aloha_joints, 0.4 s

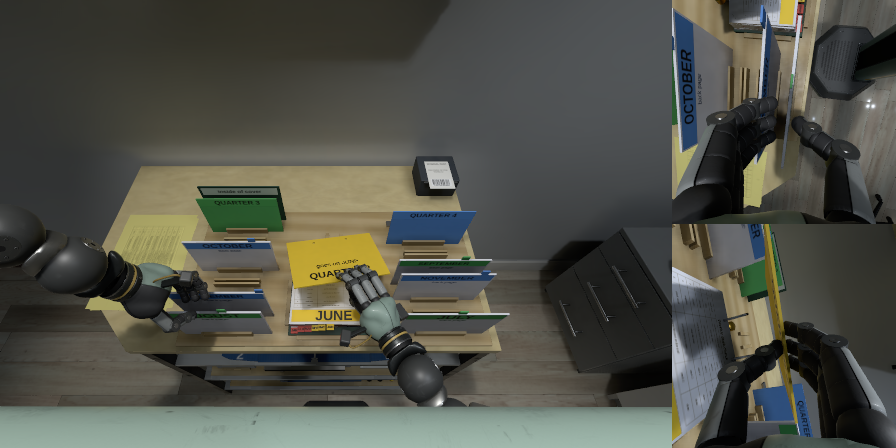R joints 0 40 -74 112 46 -1 31, 421 -29 172, 86 49 -9, 18 -14 97, 0, tips 0 -8 144, 23 6 146, 0 6 146, -23 6 146. L joints 28 83 -49 133 -62 -11 133, 350 286 192, 12 -30 -95, -99 -4 -11, 17, tips 0 18 145, 23 -16 146, 0 -17 146, -23 -16 146. Torso joints 897. Base. Head 0 55. Camera 125 1 793, 57 0 -82, 0 -100 0
[0.494, 1.442, -0.848, 2.326, -1.082, -0.188, 2.319, 0.13, 0.000, 0.018, 0.145, 0.023, -0.016, 0.146, 0.000, -0.017, 0.146, -0.023, -0.016, 0.146, -0.005, 0.693, -1.298, 1.958, 0.799, -0.010, 0.533, 0.00, 0.000, -0.008, 0.144, 0.023, 0.006, 0.146, 0.000, 0.006, 0.146, -0.023, 0.006, 0.146, 0.897, 0.000, 0.000, 0.000, 0.001, 0.959]

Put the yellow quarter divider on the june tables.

[0.465, 1.416, -0.871, 2.287, -1.057, -0.217, 2.275, 0.13, 0.000, 0.018, 0.145, 0.023, -0.016, 0.147, 0.000, -0.017, 0.147, -0.023, -0.016, 0.146, -0.137, 0.430, -1.311, 1.615, 1.063, 0.349, 0.409, 0.00, 0.000, 0.021, 0.124, 0.023, -0.011, 0.138, 0.000, -0.012, 0.138, -0.023, -0.009, 0.138, 0.897, 0.000, 0.000, 0.000, 0.001, 0.959]
